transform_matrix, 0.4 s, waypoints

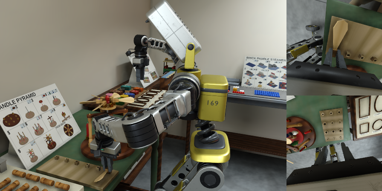R 312 -257 292, 0 0 -100, -18 -98 0, 44. L 324 266 45, -3 -16 -99, 98 -18 0, 13. Base. Camera -2 1178 642, 19 -94 -29, -98 -21 2
right matrix: 0.983 -0.184 0.000 0.312 -0.184 -0.983 0.002 -0.257 0.000 -0.001 -1.000 0.292; gripper: 0.044
left matrix: 0.183 0.983 -0.026 0.324 0.969 -0.184 -0.163 0.266 -0.164 0.005 -0.986 0.045; gripper: 0.013
base: 0.000 0.000 0.000

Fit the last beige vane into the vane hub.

right matrix: 0.983 -0.184 0.000 0.313 -0.184 -0.983 0.002 -0.257 0.000 -0.001 -1.000 0.291
left matrix: 0.183 0.983 -0.022 0.324 0.974 -0.184 -0.132 0.266 -0.133 0.003 -0.991 0.076; gripper: 0.000
